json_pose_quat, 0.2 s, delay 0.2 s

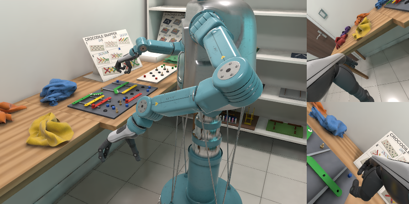R 476 -391 69, 10 -4 -99, 95 -30 10, 8, tips 18 30 106, 18 64 108, 6 43 74. L 348 400 28, 0 0 -100, -100 0 0, 96, tips 15 12 123, 21 -106 124, 4 -106 125. Base. Camera 185 1133 569, 6 -91 -41, -100 -7 0
{"right": {"position": [0.476, -0.391, 0.069], "rotation": [0.044, 0.804, 0.592, 0.029], "gripper": 0.008, "thumb": [0.018, 0.030, 0.106], "index": [0.018, 0.064, 0.108], "middle": [0.006, 0.043, 0.074]}, "left": {"position": [0.348, 0.400, 0.028], "rotation": [0.000, -0.707, 0.707, 0.001], "gripper": 0.096, "thumb": [0.015, 0.012, 0.123], "index": [0.021, -0.106, 0.124], "middle": [0.004, -0.106, 0.125]}, "base": [0.000, 0.000, 0.000]}

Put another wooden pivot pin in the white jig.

{"right": {"position": [0.534, -0.309, 0.068], "rotation": [0.044, 0.819, 0.572, 0.031], "gripper": 0.009, "index": [0.018, 0.063, 0.108]}, "left": {"rotation": [0.000, -0.707, 0.707, 0.000]}}
